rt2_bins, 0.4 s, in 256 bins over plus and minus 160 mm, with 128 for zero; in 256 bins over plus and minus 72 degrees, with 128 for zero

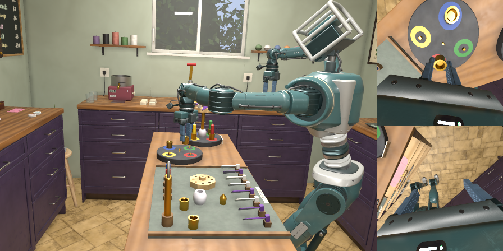R 383 -291 1140, 0 0 -100, 0 -100 0, 110. L 520 295 980, -1 1 -100, -10 -100 0, 29. Base. Camera -249 1377 1368, 56 -80 -24, -81 -58 4

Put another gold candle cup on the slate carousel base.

0 128 128 128 128 128 128 0 145 83 127 128 128 128 255 128 128 128
